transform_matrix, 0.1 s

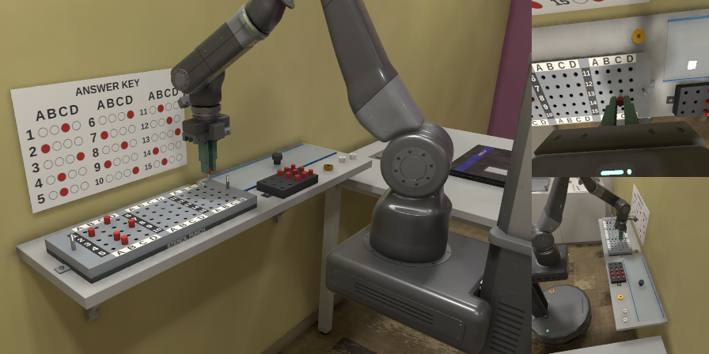R 542 79 105, 0 -1 -100, -1 -100 1, 11. Base. Camera -270 814 498, 61 -71 -36, -76 -65 1
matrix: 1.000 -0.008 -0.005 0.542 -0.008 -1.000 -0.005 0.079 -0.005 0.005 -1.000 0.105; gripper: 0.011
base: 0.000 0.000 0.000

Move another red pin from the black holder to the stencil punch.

matrix: 1.000 -0.008 -0.002 0.564 -0.008 -1.000 0.001 0.129 -0.002 -0.001 -1.000 0.100; gripper: 0.006
